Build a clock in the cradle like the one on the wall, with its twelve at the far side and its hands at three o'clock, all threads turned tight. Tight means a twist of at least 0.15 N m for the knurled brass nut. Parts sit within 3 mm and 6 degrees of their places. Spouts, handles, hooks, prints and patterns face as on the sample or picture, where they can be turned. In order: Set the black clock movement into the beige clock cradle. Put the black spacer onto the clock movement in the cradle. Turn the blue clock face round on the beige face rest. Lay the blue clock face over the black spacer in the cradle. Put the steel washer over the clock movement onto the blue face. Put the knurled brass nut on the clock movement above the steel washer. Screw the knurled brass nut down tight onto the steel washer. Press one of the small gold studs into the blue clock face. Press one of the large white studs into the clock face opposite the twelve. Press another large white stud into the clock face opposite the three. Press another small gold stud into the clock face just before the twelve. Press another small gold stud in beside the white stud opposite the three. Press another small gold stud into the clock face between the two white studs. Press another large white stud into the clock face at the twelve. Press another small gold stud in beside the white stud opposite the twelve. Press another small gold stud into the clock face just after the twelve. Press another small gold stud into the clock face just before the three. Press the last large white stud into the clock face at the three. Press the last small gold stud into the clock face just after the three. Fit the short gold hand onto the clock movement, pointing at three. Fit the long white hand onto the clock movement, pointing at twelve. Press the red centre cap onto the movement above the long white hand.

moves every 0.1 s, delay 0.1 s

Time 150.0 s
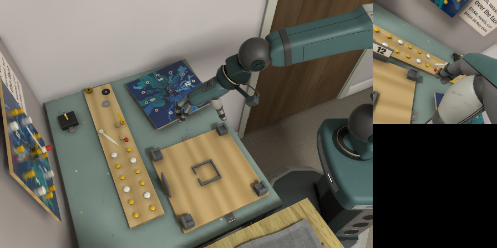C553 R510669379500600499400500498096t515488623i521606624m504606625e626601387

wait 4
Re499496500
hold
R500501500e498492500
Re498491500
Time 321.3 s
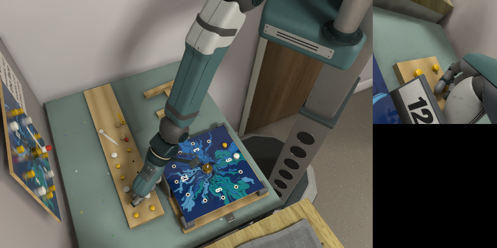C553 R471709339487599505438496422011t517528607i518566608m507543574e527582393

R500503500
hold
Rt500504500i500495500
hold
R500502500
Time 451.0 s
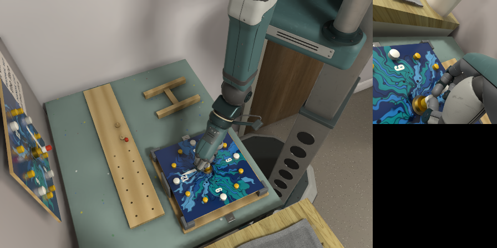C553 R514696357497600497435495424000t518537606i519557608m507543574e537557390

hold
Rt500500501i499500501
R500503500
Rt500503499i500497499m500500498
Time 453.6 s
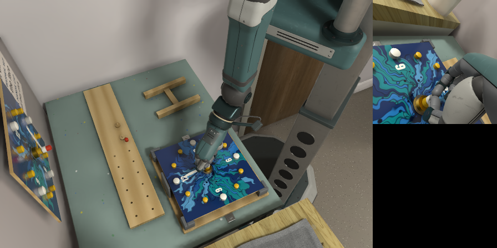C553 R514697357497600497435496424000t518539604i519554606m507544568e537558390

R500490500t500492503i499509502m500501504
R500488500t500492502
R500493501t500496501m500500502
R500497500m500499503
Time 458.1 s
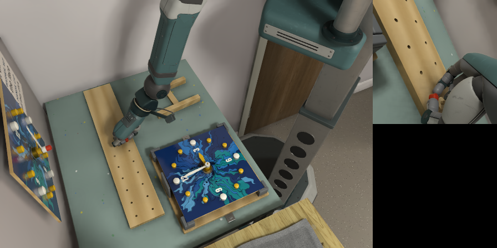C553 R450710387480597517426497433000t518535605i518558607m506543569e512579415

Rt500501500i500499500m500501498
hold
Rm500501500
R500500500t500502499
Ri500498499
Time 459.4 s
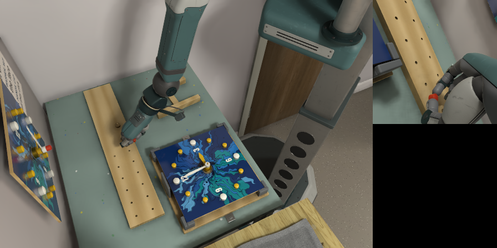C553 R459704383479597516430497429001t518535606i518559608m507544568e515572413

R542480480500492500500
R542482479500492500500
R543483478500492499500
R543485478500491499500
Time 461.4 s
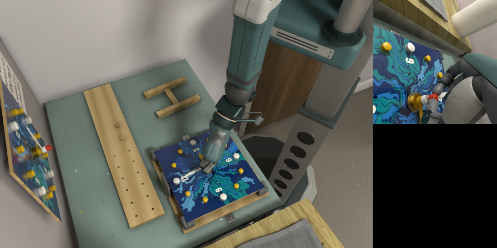C553 R513694358475597507464497407001t518535606i518559608m507544568e539555389

Rt500499500i500501500m500500499
Rt500497501i500503500m500500499
hold
Rt500498500
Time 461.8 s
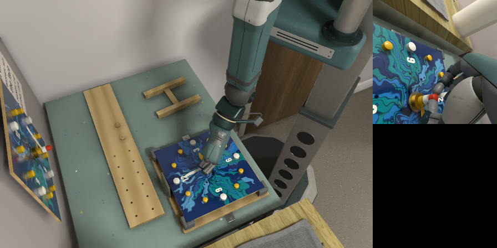C553 R513695357475597507464497407004t517533607i518561608m507544568e539556389

Rm500500503
R500499500m500500505
R500497500
R500493501m500500503
R500491501499502499500t500505500i500495500m500500502
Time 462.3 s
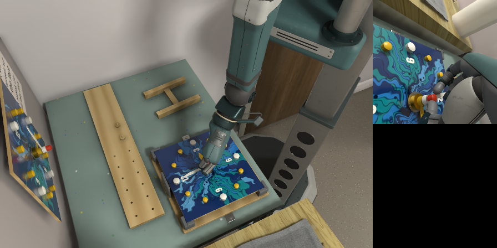C553 R513694357475597507464497407006t517532606i518562608m507543572e539556389

R499492500498509492500
R498495500496518486500i500495500
R498498501493522484500i501495500
R499499501492521487500t500501500i501495500
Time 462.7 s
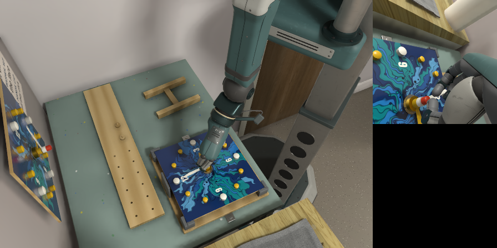C553 R514691358487599506451499413000t517536606i518557608m507543574e540552391

R500500501495513492500t500501500i501495500
R500500500498505497500t500502500
Rt500504500
Rt500504500
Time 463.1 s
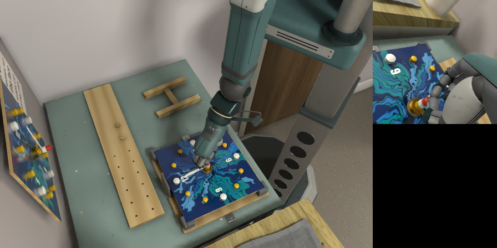C553 R514691357501600500434500425000t517538607i519552608m507543574e539552392

R500501501t500505500
R500504501t500502498i500497498m500500499
R500507500m500500497
R501507500t501501498
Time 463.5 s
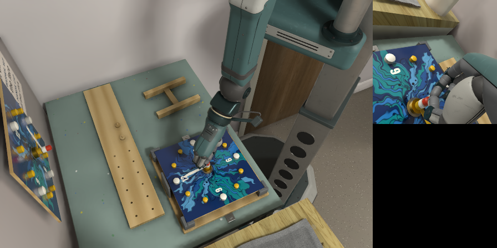C553 R514692358500600500434500425000t517541607i519552609m507543574e538552391

R501506500m500500497
Rt501505498i501495498m500500497
Rt502508496i502492496m500500497
Rt502509496m500500497
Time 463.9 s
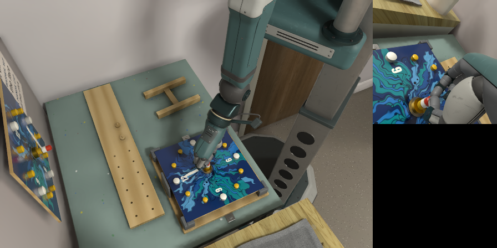C553 R514694357500600500434500425000t517540605i519551607m507544570e538554391

Rm500500497
R501503501t502508496
R501498501t502505498i501497498m499500500
R501492501t501499500i500503500m500499504
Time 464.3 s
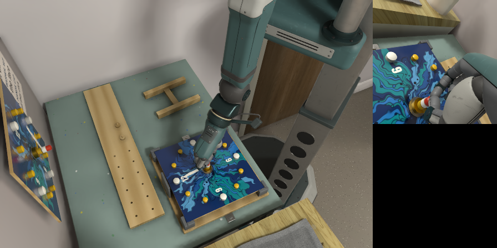C553 R514694357500600500434500425000t517540605i519550607m507544566e538554391

R502483503t499484501i497520501m500500507
R505476506t498473506i496529506m500500506
R508467510t498476513i496534517m500501503
R511461513t499472516i498535515m500500502
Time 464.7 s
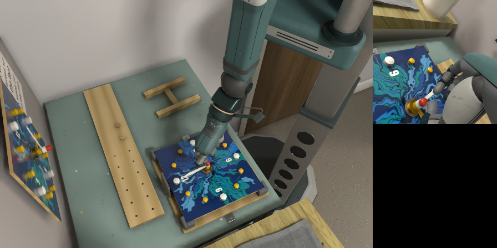C553 R515687359500600500434500425014t517526608i517568609m507543572e540547393

R512460515t500471510
R513464515t501477504
R511475513t500488500i501505499
R508487509
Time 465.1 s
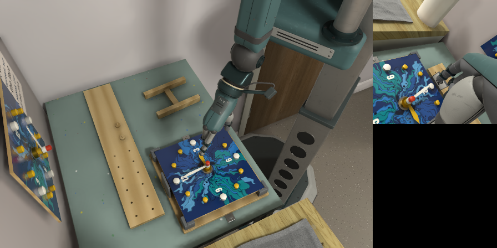C553 R520671365500600500434500425066t516492624i515603624m507543574e547532401

R504495505t499499500
hold
hold
hold
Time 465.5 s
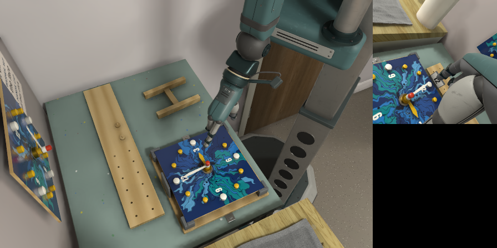C553 R522667367500600500434500425072t515488623i516606624m507543574e549528404

hold
hold
hold
hold
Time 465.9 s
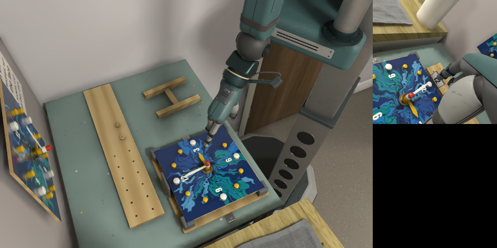C553 R522667367500600500434500425072t515488623i516606624m507543574e549528404

hold
hold
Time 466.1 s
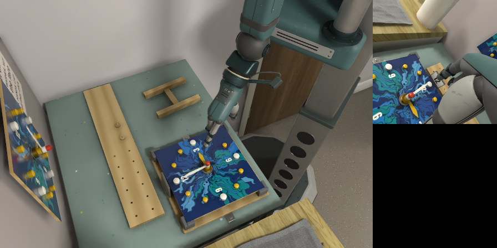C553 R522667367500600500434500425072t515488623i516606624m507543574e549528404

hold
hold
hold
hold
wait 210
done
